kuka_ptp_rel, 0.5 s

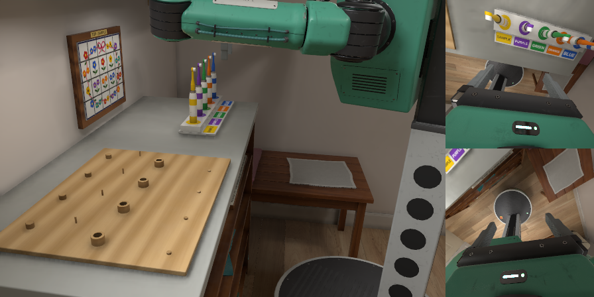R joints 117 45 -75 138 -52 98 -82, 302 -158 336, 0 0 -100, 0 -100 0, 110. L joints 94 30 -78 110 98 -102 106, 504 78 242, 0 0 -100, 42 -91 0, 110. Torso joints 648. Base. Camera -154 1152 426, 49 -79 -38, -85 -53 2

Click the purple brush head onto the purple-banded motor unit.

END
